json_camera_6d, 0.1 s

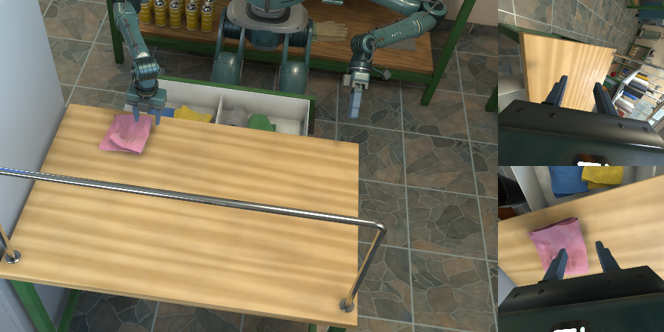R -311 -145 1780, -12 60 79, 98 17 1, 54. L 310 -155 1733, -14 99 5, -3 5 -100, 49. Base. Camera 2210, 7 -61 -79
{"right": {"position": [-0.311, -0.145, 1.780], "rotation": [0.131, -0.781, 0.611, 0.985, 0.174, 0.012], "gripper": 0.054}, "left": {"position": [0.310, -0.155, 1.733], "rotation": [0.989, 0.145, -0.023, -0.030, 0.046, -0.998], "gripper": 0.049}, "base": [0.000, 0.000, 0.000]}

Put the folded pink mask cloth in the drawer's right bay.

{"right": {"position": [-0.322, -0.125, 1.777], "rotation": [0.128, -0.778, 0.616, 0.985, 0.174, 0.014], "gripper": 0.054}, "left": {"position": [0.310, -0.155, 1.733], "rotation": [0.989, 0.145, -0.023, -0.030, 0.046, -0.999], "gripper": 0.049}, "base": [0.000, 0.000, 0.000]}
